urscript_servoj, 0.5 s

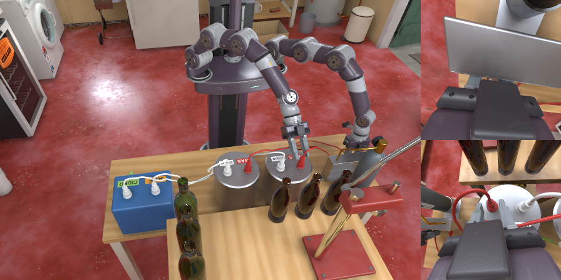R joints -38 38 28 64 -69 20 88, 605 142 992, 70 13 -70, 18 -98 0, 36. L joints 33 70 -3 77 6 30 -38, 508 460 803, 12 1 -99, 0 -100 -1, 36. Torso joints 716. Base. Camera 1294 -298 1860, -68 9 -72, 14 99 -1
servoj([-0.6595, 0.6647, 0.4864, 1.1153, -1.2076, 0.3559, 1.5311]) # right
rq_move(157) # right
servoj([0.5676, 1.2161, -0.0569, 1.3525, 0.1117, 0.5190, -0.6580]) # left
rq_move(156) # left
set_torso([0.716])
set_base([0.000, 0.000, 0.0000])

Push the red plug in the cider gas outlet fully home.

servoj([-0.7531, 0.3109, 0.6442, 1.3386, -1.2616, 0.4164, 1.6601]) # right
rq_move(86) # right
servoj([0.4936, 1.0568, -0.0154, 1.5295, 0.1059, 0.4557, -0.5824]) # left
